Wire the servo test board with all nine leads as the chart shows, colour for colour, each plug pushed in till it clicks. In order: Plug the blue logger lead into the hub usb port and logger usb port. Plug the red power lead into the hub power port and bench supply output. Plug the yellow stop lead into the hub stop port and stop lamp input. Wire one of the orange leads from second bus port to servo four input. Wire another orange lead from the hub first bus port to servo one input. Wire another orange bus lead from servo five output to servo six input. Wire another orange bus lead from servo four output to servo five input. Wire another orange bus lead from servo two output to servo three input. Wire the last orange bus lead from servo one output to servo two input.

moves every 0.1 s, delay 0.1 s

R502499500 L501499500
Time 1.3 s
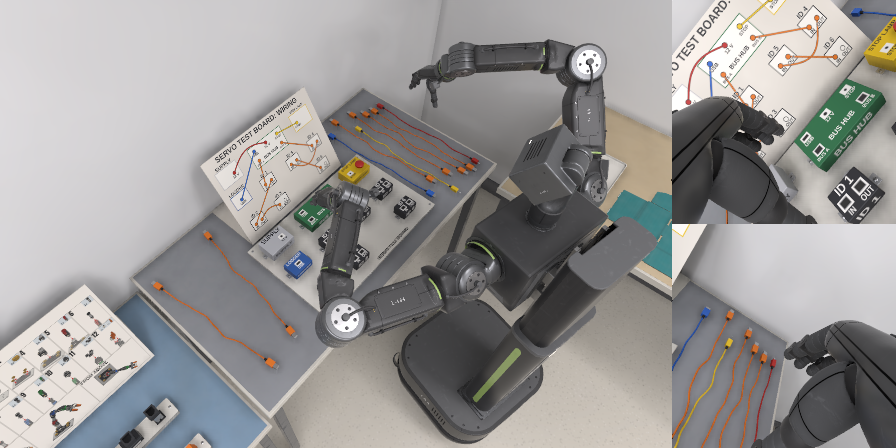C557 R561744520500600500441500581081t513490603i518589604m503590605r489590602l476588586e651702496 L495773437500600500558500419081t513510603i518411604m503410605r489410602l476412586e501739343

Lm500501500
Li498500500m500516499r500509501l500502501
Li497500500m500537488r500536496l502520506
R501500499 Li496500500m501547468r502553473l505545497
Li497500500m502534463r502543457l506551473
Lr502519463l503531461
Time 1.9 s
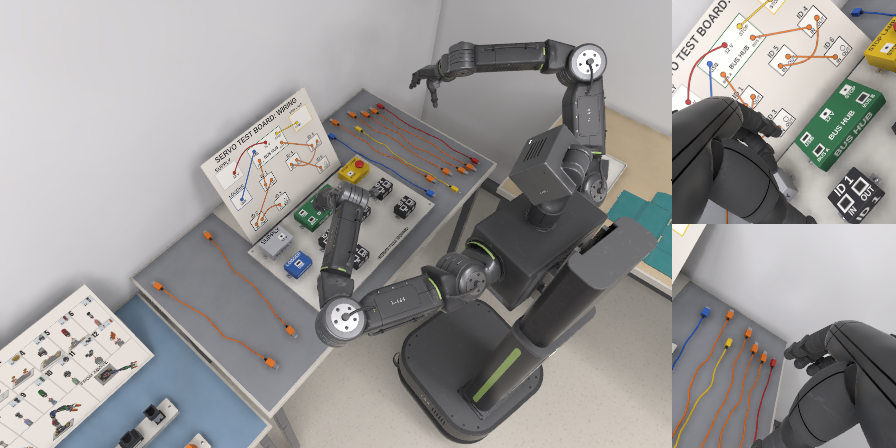C557 R561744520500600500441500581081t513490603i518589604m503590605r489590602l476588586e651702496 L495773437500600500559500419064t513510603i514411604m504456583r490458587l479448589e501739343

Ll501509471
Lm500501495l500500487
Lm500500496r500500496l501500495
Rm500499500
Ri498500500m500484499r500491501l500498501
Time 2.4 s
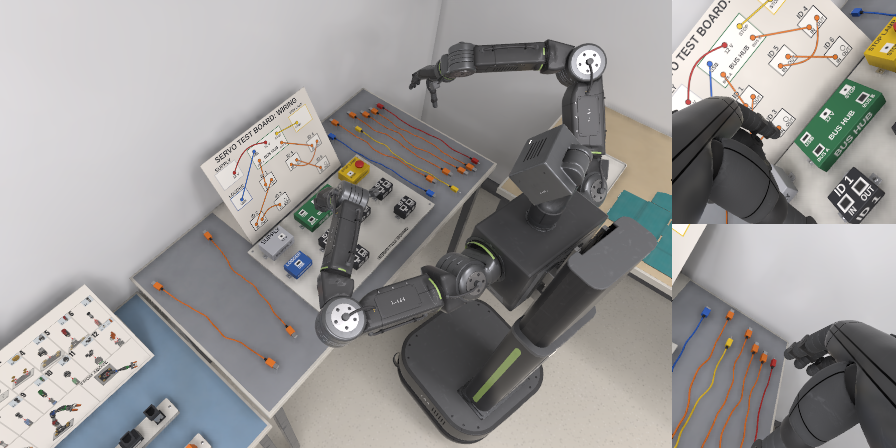C557 R561744520500600500441500581081t513490603i518589604m503590605r489590602l476588586e651702496 L495773437500600500559500419061t513511603i513411604m505463563r491467557l482468551e501739343

Ri496500500m500463488r500464495l502480506
Ri496500500m501453468r502447473l505455497 Lr500499499
Ri497500500m502466463r502458456l506449473
Rr502481463l503469461
Rl502491469
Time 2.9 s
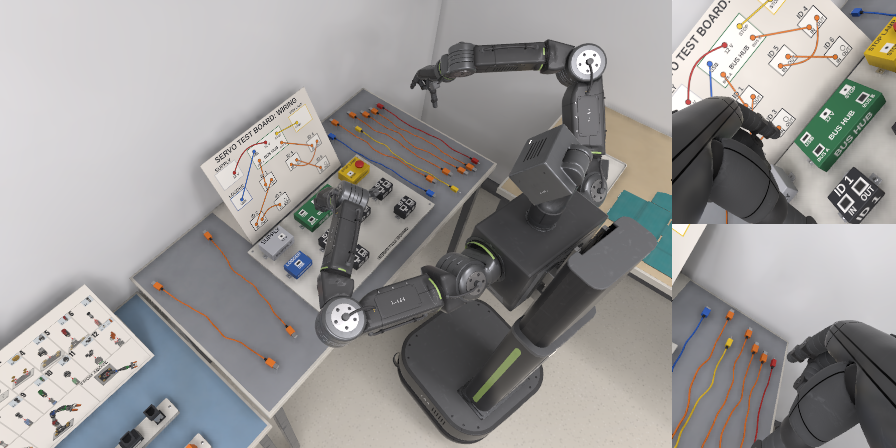C557 R561744520500600500441500581061t513490603i513589604m505538571r491534568l482535573e651702496 L495773437500600500559500419061t513511603i513411604m505463563r492466555l482467550e501739343

Rm500499495l500500489
Rm500500496r500501496l501500496
R502498500r500500498 L502498499
R502493500r500500498e499495500 L502493499e500494501
R502487500r500500499e499488500 L502487499e500487501
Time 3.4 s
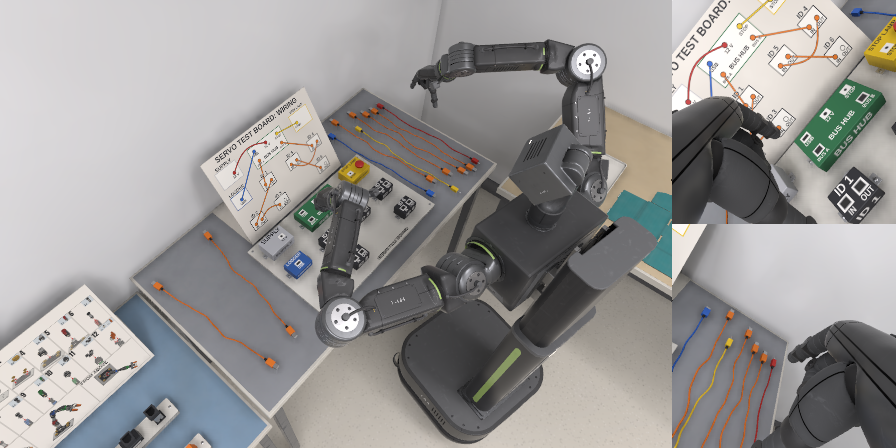C557 R561744520500600500441500581061t513489603i513589604m505537563r491533556l482532551e651702496 L495772437500600500559500419061t513511603i513411604m505463563r492466555l482467550e501739343

R501479500e499480500 L501479500e500479501
R501473499e499476500 L501472500e500474501
R501468499e499474500 L501467500e500471502
R502469499e499473500 L501468500e500471501
R502470500e499473500 L501470500e500472501
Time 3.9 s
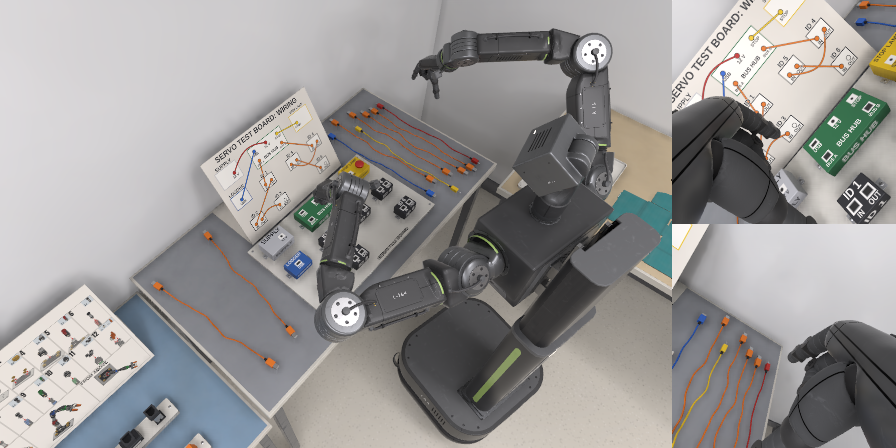C557 R561735520500600500441500581061t513489603i513589604m505537563r492533556l482532551e651694496 L495763437500600500559500419061t513511603i513411604m505463563r492466555l482467550e501731343

R502472500e499473500 L502472500e500472501
R501473500e499474501 L502473499e500473501
R501473500e499473501 L502472499e500472501
R501472500e499473501 L501472499e500471501
R502471499e499472500 L501471500e500471501
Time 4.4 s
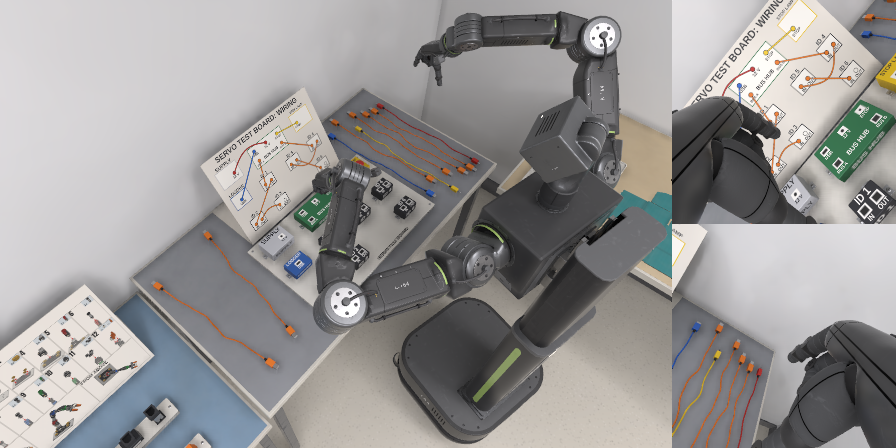C557 R561723520500600500441500581061t513489603i513589604m505537563r492533556l482532551e651683496 L495752437500600500559500419061t513511603i513411604m505463563r492466555l482467550e501720343

R502471499e499473500 L501471500e500471501
R502473499e499474500 L502472500e500472501
R502474500e499475501 L502473500e500473501
R501474500e499475501 L502474500e500474501
R501473500e499474501 L501474499e500473501
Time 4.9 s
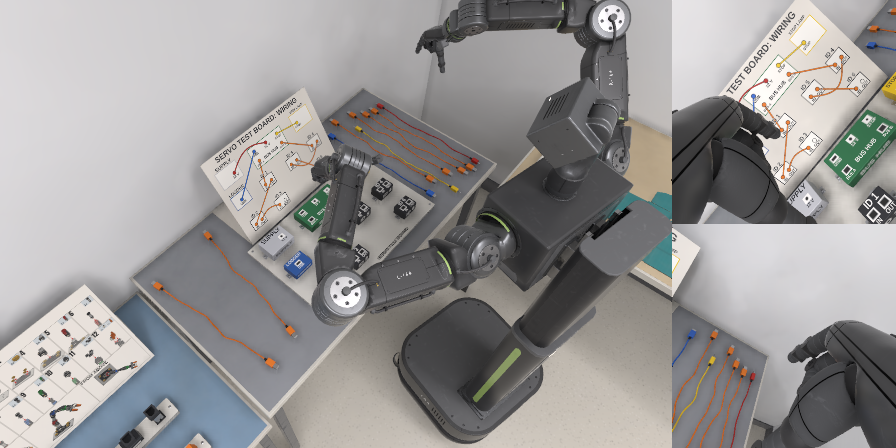C557 R561712520500600500441500581061t513489603i513589604m505537563r492533556l482532551e651672496 L495741437500600500559500419061t513511603i513411604m505463563r492466555l482467550e501709343

R501473500e499473501 L501473499e500472501
R502472499e499472501 L501472499e500471501
R502474499e500472501 L502473500e500471501
R502479499e500475501 L502478500e500474501
R502486500e499482501 L502485500e500482501
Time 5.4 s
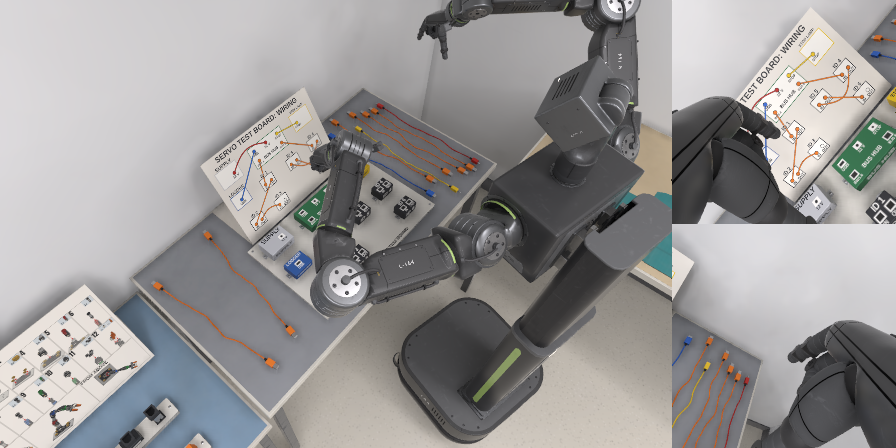C557 R561702520500600500441500581061t513489603i513589604m505537563r492533556l482532551e651661496 L495730437500600500558500419061t513511603i513411604m505463563r492466555l482467550e501698343

hold
hold
hold
hold
B500501504
B500504517
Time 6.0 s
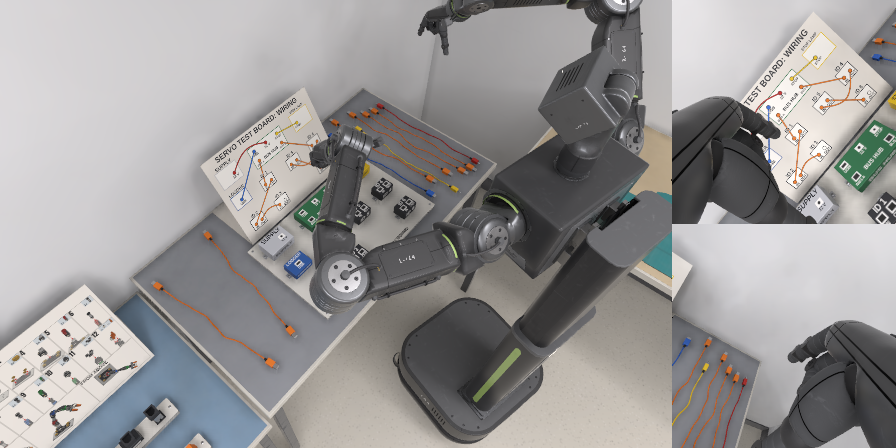C557 R561700520500600500441500581061t513489603i513589604m505537563r492533556l482532551e651657496 L495728437500600500558500419061t513511603i513411604m505463563r492466555l482467550e501694343

B500507535
B500510550
B500512557
B500512554
B500509543
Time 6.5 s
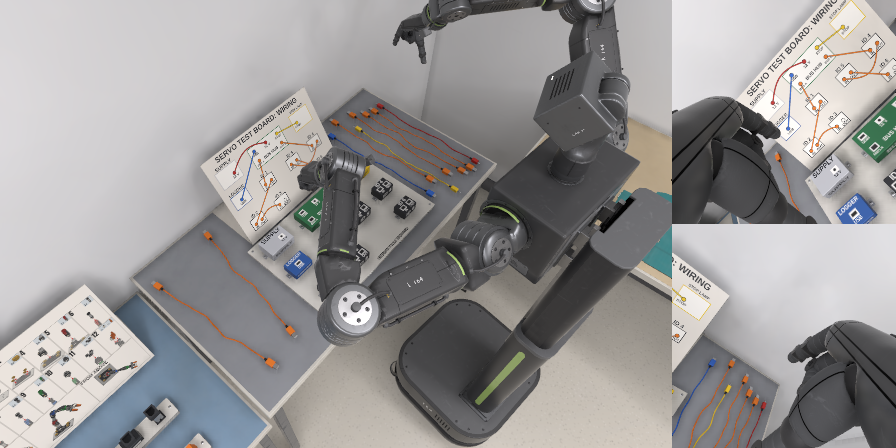C557 R541699508500600500431500572061t513489603i513589604m505537563r492533556l482532551e634656497 L487728417500600500569500427061t513511603i513411604m505463563r492466555l482467550e505694325

B500505524
hold
hold
hold
hold
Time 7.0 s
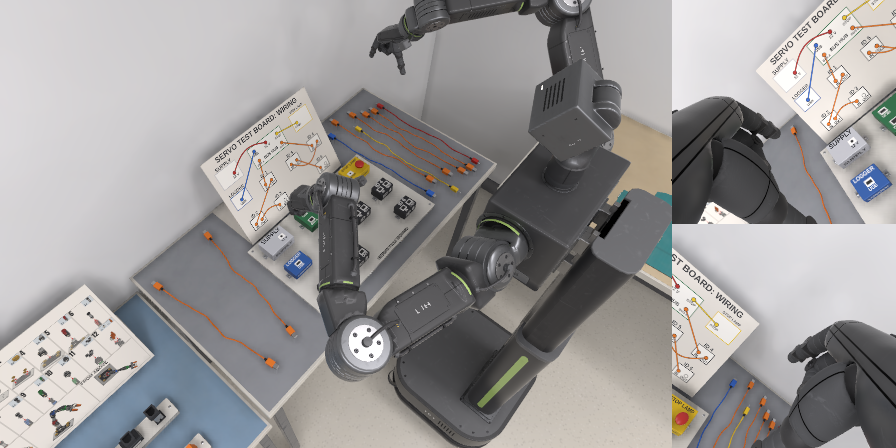C557 R530699500500600500425500567061t513489603i513589604m505537563r492533556l482532551e624657496 L484727405500600500574500433061t513511603i513412604m505463563r492466555l482467550e509693314

hold
hold
hold
hold
hold
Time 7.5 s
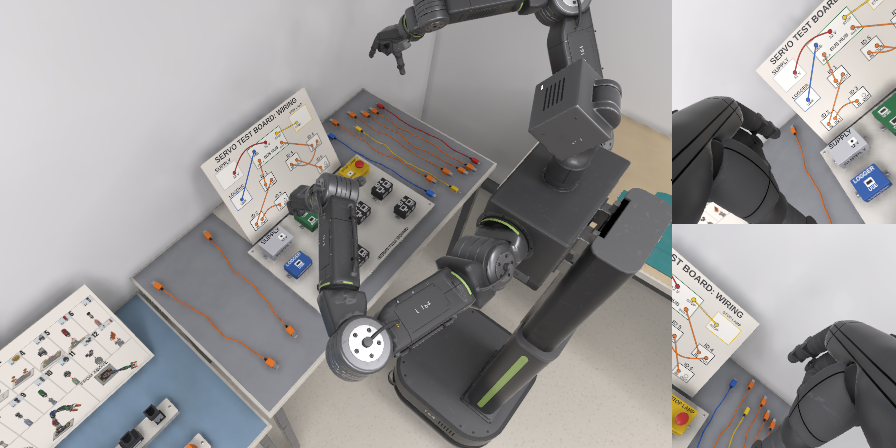C557 R530699499500600500425500567061t513489603i513589604m505537563r492533556l482532551e623656496 L483728404500600500574500433061t513511603i513412604m505463563r492466555l482467550e509694314

hold
hold
hold
R502501500500499500500
R503509500499496498500
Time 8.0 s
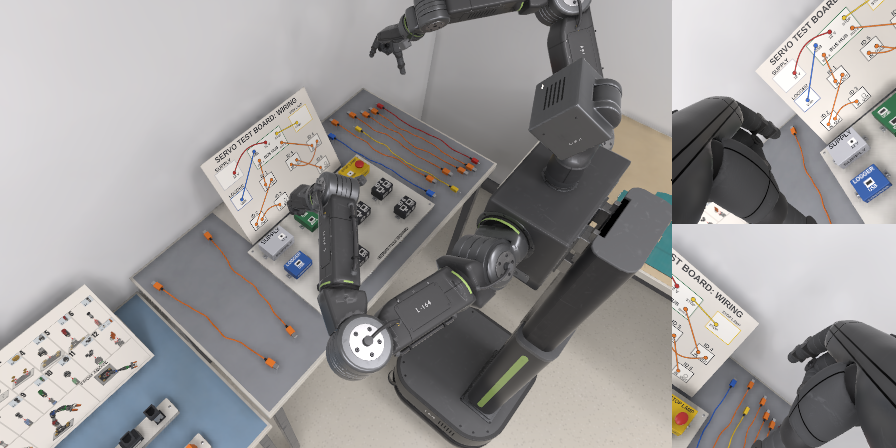C557 R530699500500600500425500567061t513489603i513589604m505537563r492533556l482532551e623656496 L483728404500600500574500433061t513511603i513412604m505463563r492466555l482467550e509694314

R505522499498489495500
R507538498496481491500e498526519
R511555497495472488500e499539526
R516569496494463487500e501552532
R522581495493456488500e506562534
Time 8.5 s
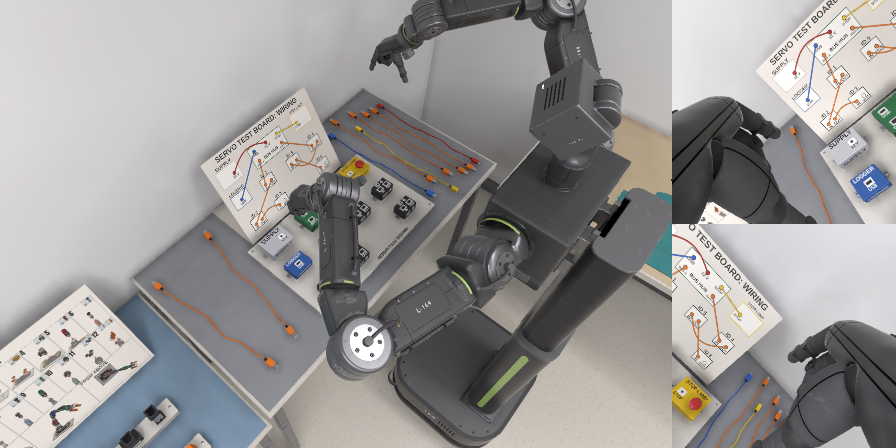C557 R532710499509600498415509552061t513489603i513589604m505537563r492533556l482532551e623663501 L483728404500600500574500433061t513511603i513412604m505463563r492466555l482467550e509694314

R529588493492451491500e513570533
R536592491491448495500e520576529
R542592489491447500500e528578523
R547590488492448505500e535576516
R551585487494451509500e542572509 Le499501501
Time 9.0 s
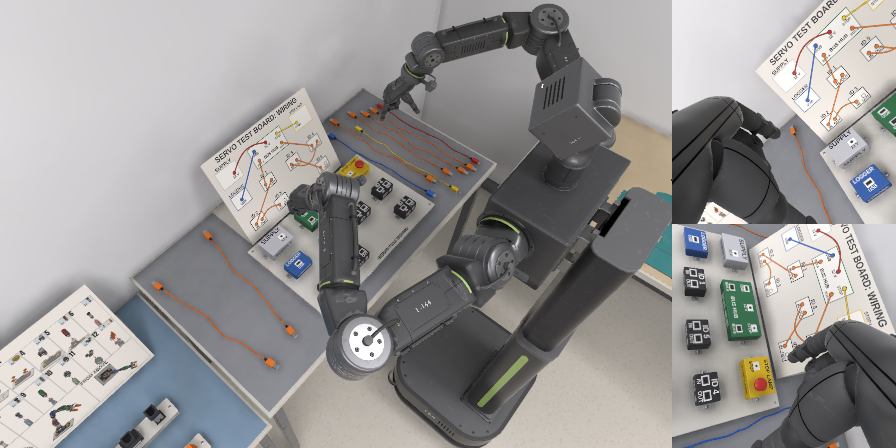C557 R543745496523597499403522487061t513489603i513589604m505537563r492533556l482532551e629690513 L483728404500600500574500433061t513511603i513412604m505463563r492466555l482467550e509694314

R553578487495455512500e546566502
R553569487497460513500e547554497
R550559488499466514500e545542493
R546549489501471514500e541532491
R539538491501476512500e535523491
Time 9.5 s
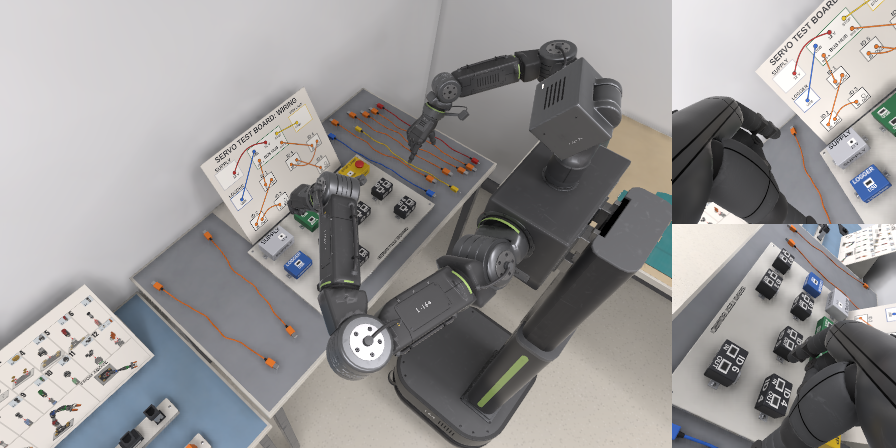C557 R562776491507600503427507432061t513489603i513589604m505537563r492533556l482532551e647715514 L483728405500600500574500433061t513511603i513412604m505463563r492466555l482467550e509694314

R531528493501482509500e526516492
R521518495501488506500
hold
R505504499
hold
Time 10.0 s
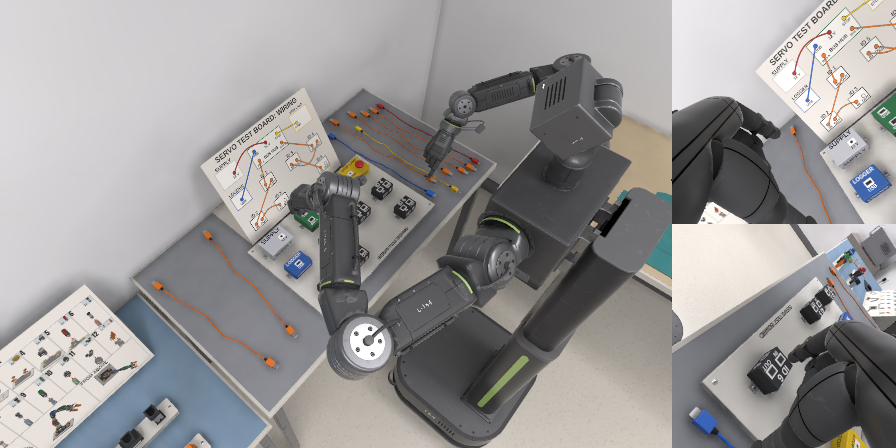C557 R574787488493600505445500416061t513489603i513589604m505537563r492533556l482532551e658722511 L483727405500600500574500433061t513511603i513412604m505463563r492466555l482467550e509694314

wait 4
R501499499
hold
hold
R502499499
L500499501
L498499504499501501500
L495500511498502502500
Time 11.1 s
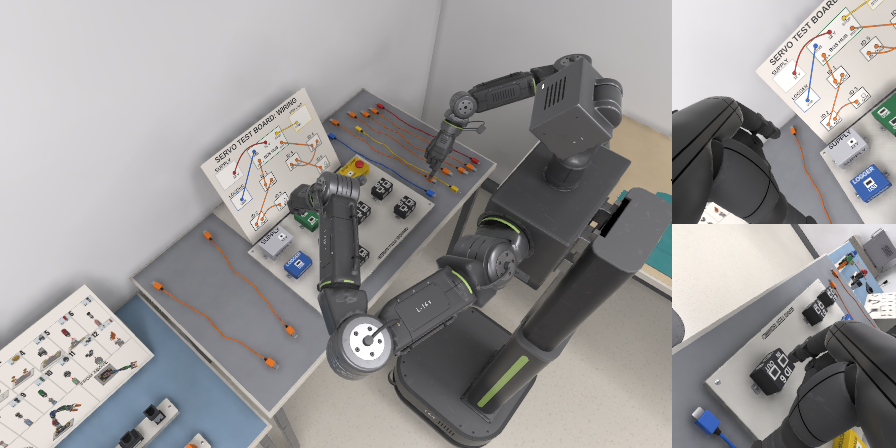C557 R574787488493600505446500416061t513489603i513589604m505537563r492533556l482532551e658722511 L483728405500600500574500433061t513511603i513412604m505463563r492466555l482467550e509694314

L493501521498504502500e488488521
L492503533497507503500e483485531
L493507547498510502500e478488542
L497513561499513501500e474493554
L506521575501516499500e472503563
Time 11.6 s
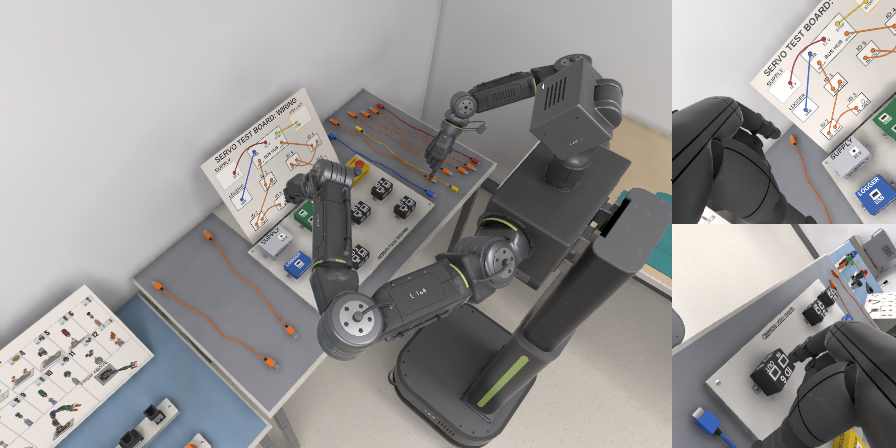C557 R574787488493600505446500416061t513489603i513589604m505537563r492533556l482532551e658722511 L480728414497600496570499428061t513511603i513412604m505463563r492466555l482467550e504689323

L517530585503518496500e472517572
L530538592506519492500e475532577
L542544594509518488500e481545577
L552547591511517484500e488556574
L558547583513514481500e498563568
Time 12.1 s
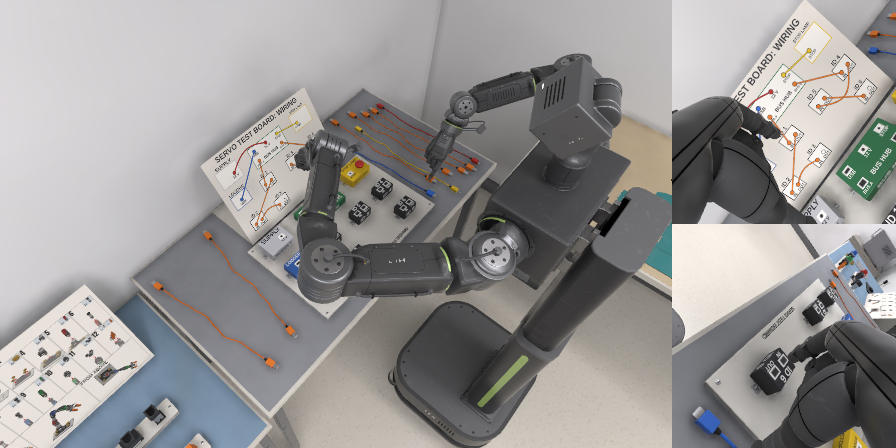C557 R574787488493600505446500416061t513489603i513589604m505537563r492533556l482532551e658722511 L487740447504600499551497414061t513511603i513412604m505463563r492466555l482467550e494695352

L559545571513511480500e505566557
R500499499 L555539558512507480500e511563546
L547533545511505482500e514557536
L537524533508502485500e514545526
L525516520506501489500
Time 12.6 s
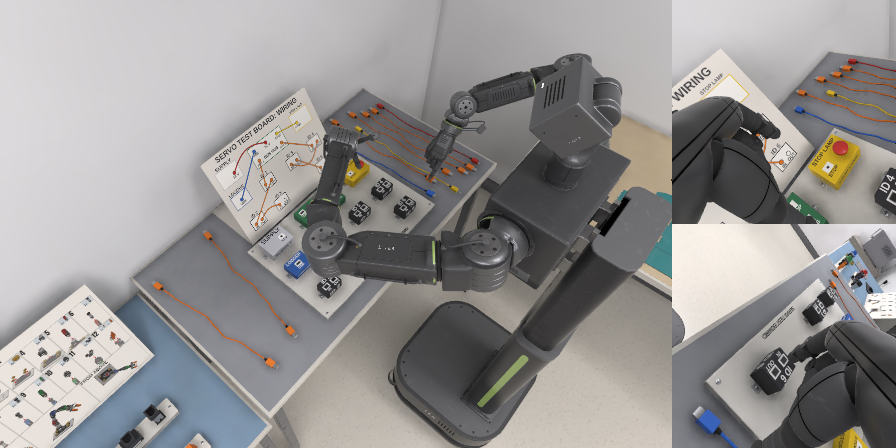C557 R574787488493600505446500416061t513489603i513589604m505537563r492533556l482532551e658722511 L510757476531595510537498407061t513511603i513412604m505463563r492466555l482467550e495719374

L514508510
hold
hold
hold
hold
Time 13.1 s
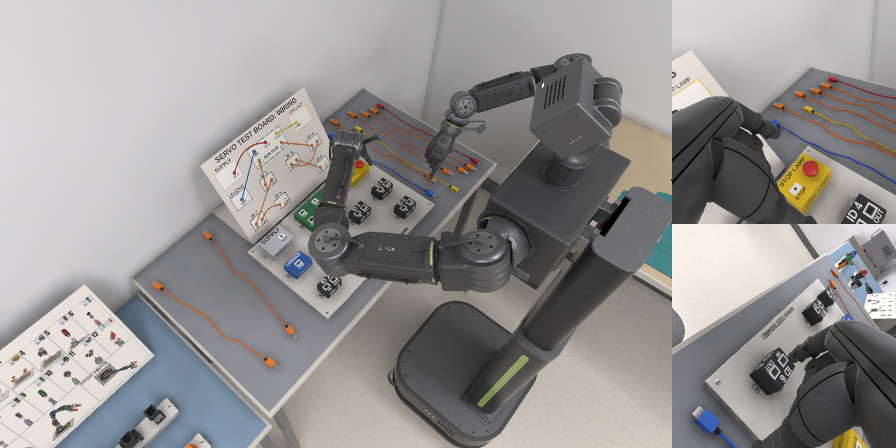C557 R574787488493600505446500416061t513489603i513589604m505537563r492533556l482532551e658722511 L517761482540591515536500407061t513511603i513412604m505463563r492466555l482467550e498726378

hold
hold
L501499497
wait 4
R500506499t500505501i500496501 Lt500495501i500505501
R500515499t500510501i500490501 Lt500490501i500510501
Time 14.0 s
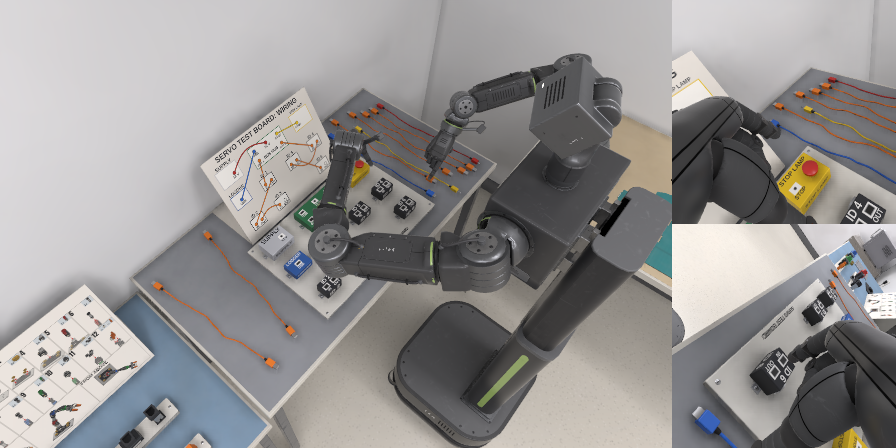C557 R574787488493600504446500416061t513489603i513589604m505537563r492533556l482532551e658722511 L517761481540591515536500407061t513511603i513412604m505463563r492466555l482467550e498726378

R500531499t500512501i500487501 Lt500488501i500512501
R500542499501500501500t500513500i500487500 Lt500487500i500509499
R500544498t500512500i500487500 Lt500488500i500509499
R500538498t500512500i500487500 Lt500488500i500511500
R500524498t500507500i500494500l500500499 Li500508500
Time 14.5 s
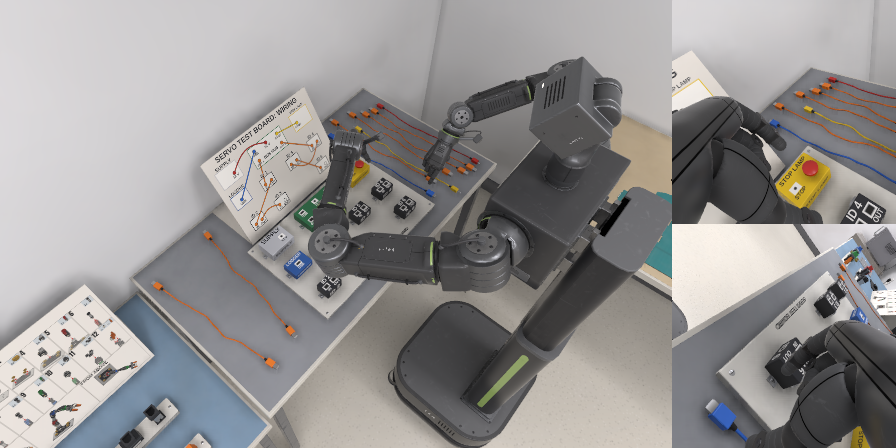C557 R574799488493600505446500416035t513506605i513571605m505537563r492533556l482532551e656727511 L517761481540591515536500407036t513494605i513428605m505463563r492466555l482467550e498726378

R501512499t501525495i502477495m500500498r500501498l500500498 Lt502474495i502526495m500500498r500500498l500500498
R501504499t500501500i500497500m501500500r500501500l500501500 Lt500499500i500502500m500500499r500501500l500499500
Rt500499500i500500501m500500501 Lt500493499i500507499r500501500
R500500499i499509502m500500501r500500501l500500501 Lt499510502i499490502m500500501r500500501l500500501
Li499494501
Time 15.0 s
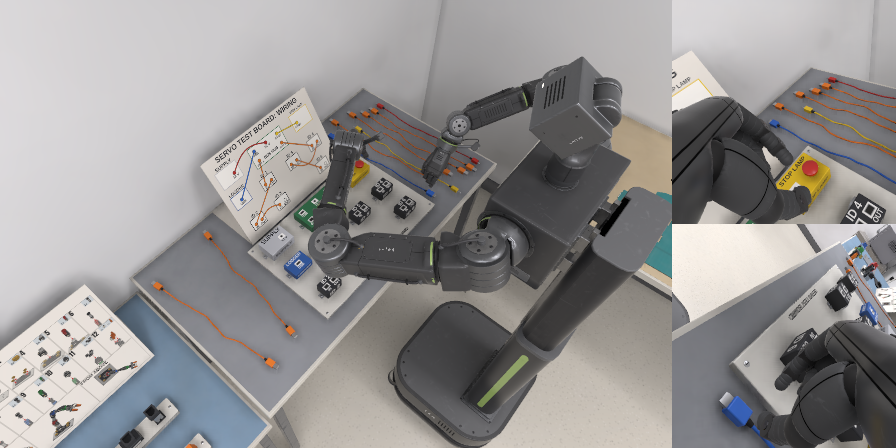C557 R574806488492600505446500416016t513519604i513557605m506537562r492534555l482533550e654730510 L517761481540591515536500407013t513479604i514443605m505463561r492467555l482467550e498726378

hold
R500499499500499500500 Lt500502500
hold
hold
R501499499500500500500
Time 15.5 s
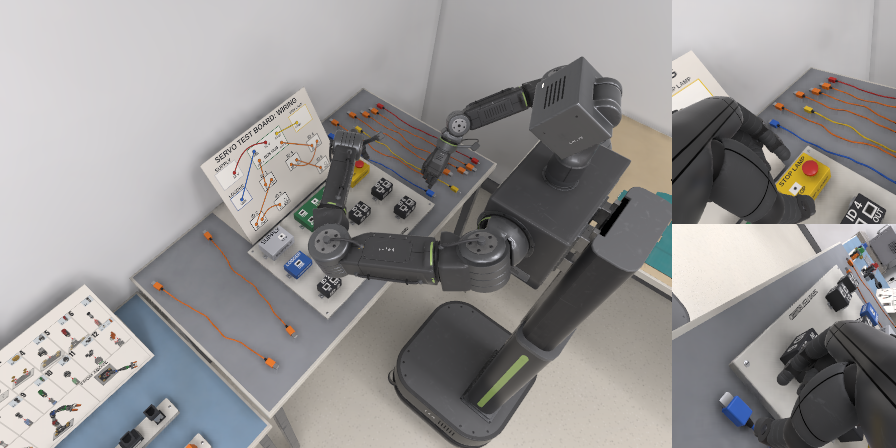C557 R574806488492600505446500416020t513517604i513562605m505537563r492534556l482533550e654730510 L517761481540591515536500407022t513484605i513437606m505463562r492466555l482467550e498726378

hold
hold
R500504499500502500500t500502500i500497499
R500510498500504500500t501512498i501487497m500500498r500500498l500500499
R500519498500506500500t500503500i500497500m500500499r500499500
R500526498500508500500t501513497i502488497m500500499r500500499l500500499
